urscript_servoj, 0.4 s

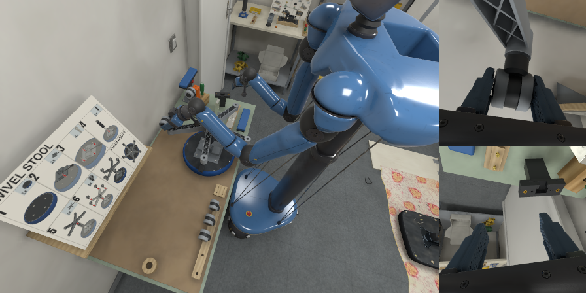R joints 23 -13 130 -23 -91 37, 363 -430 263, 23 -52 -82, 91 41 0, 72. L joints -19 21 102 -13 -80 16, 660 70 350, 71 -1 -71, 0 100 -1, 51. Torso joints 749. Base. Camera 310 678 1129, 7 -57 -82, -97 -22 7
servoj([0.3956, -0.2261, 2.2750, -0.4032, -1.5806, 0.6524]) # right
rq_move(60) # right
servoj([-0.3262, 0.3608, 1.7783, -0.2256, -1.3889, 0.2789]) # left
rq_move(118) # left
set_torso([0.749])
set_base([0.000, 0.000, 0.0000])

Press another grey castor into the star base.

servoj([0.3963, -0.2244, 2.2788, -0.4028, -1.5851, 0.6500]) # right
servoj([-0.3293, 0.3584, 1.7999, -0.2279, -1.4048, 0.2771]) # left
rq_move(145) # left
set_base([0.000, 0.000, 0.0001])
